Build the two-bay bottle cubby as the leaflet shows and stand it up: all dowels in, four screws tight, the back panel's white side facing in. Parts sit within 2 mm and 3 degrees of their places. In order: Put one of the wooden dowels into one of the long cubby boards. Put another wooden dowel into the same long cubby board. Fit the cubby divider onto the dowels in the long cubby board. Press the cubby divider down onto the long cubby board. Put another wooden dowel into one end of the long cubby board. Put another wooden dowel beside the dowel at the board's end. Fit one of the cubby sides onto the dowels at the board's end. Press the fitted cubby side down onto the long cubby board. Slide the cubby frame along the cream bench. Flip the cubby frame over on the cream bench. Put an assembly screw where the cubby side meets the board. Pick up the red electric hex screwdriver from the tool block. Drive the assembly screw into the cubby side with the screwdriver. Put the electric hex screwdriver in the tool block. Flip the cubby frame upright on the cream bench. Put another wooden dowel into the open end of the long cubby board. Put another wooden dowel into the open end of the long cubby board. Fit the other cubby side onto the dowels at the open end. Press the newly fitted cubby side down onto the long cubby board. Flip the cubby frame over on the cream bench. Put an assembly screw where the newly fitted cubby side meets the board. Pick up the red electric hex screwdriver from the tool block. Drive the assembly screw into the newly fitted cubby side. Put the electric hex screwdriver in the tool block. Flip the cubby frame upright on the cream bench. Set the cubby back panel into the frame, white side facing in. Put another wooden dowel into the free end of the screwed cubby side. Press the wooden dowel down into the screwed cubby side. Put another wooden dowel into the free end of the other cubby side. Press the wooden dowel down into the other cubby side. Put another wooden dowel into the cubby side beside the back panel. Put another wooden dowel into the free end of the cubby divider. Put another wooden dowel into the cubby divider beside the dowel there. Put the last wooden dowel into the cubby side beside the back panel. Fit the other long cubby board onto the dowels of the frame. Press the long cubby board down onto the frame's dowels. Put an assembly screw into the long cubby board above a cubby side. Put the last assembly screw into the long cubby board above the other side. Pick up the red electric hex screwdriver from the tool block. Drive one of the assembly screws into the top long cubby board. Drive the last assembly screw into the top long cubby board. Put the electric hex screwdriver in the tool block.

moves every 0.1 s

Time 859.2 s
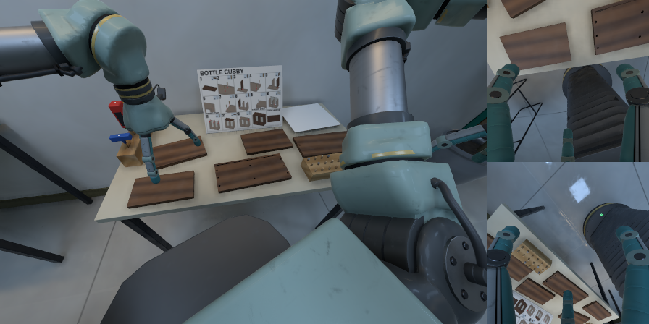C548 R607560300500600500413500451142t500418647i571541647m429541647e552504342 L451573329500600500587500549142t500582647i571459647m429459647e402514279 E470548

R500499498 L500499498
E490497
E466490
E432481
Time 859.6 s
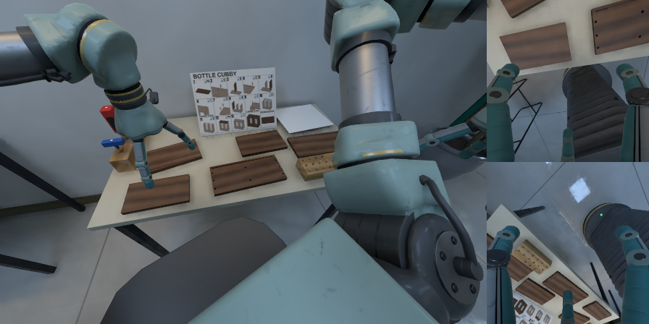C547 R602560307500600500416500446142t500418647i571541647m429541647e545504345 L445574325500600500584500555142t500582647i571459647m429459647e399514272 E466547

E399472
E378466
E373464
E387468
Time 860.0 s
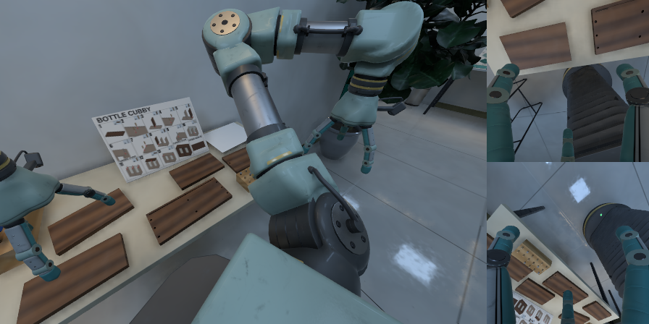C539 R556563344500600500451500413142t500418647i571541647m429541647e488506351 L409576287500600500549500587142t500582647i571459647m429459647e393517219 E438539

R500498499 E416476
hold
hold
hold
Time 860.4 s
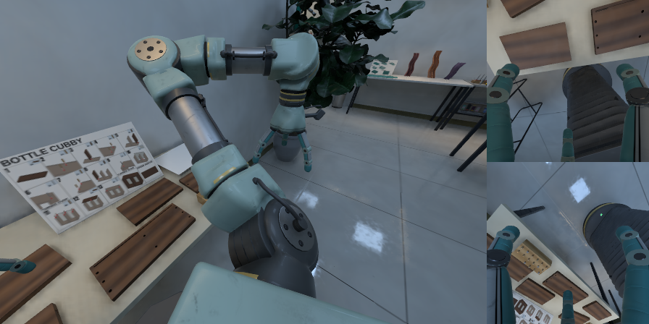C536 R530564353500600500472500404142t500418647i571541647m429541647e462508345 L399577265500600500528500596142t500582647i571459647m429459647e398518195 E426536

hold
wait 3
E504500
E516500
E537500
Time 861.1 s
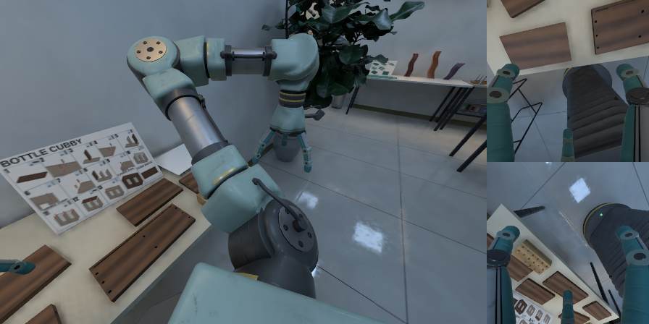C536 R531564353500600500470500404142t500418647i571541647m429541647e463508345 L399577266500600500529500596142t500582647i571459647m429459647e398518196 E426535

E562500
E587500
E611500
E633500
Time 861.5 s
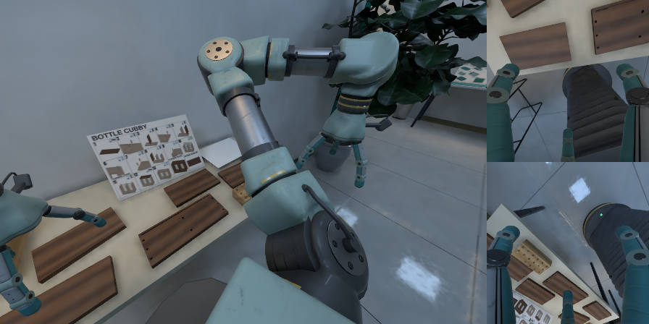C536 R567564338500600500443500418142t500418647i571541647m429541647e499508351 L415577295500600500557500582142t500582647i571459647m429459647e392518228 E444535

E652500
R500499498 E668500
E679500
E686500
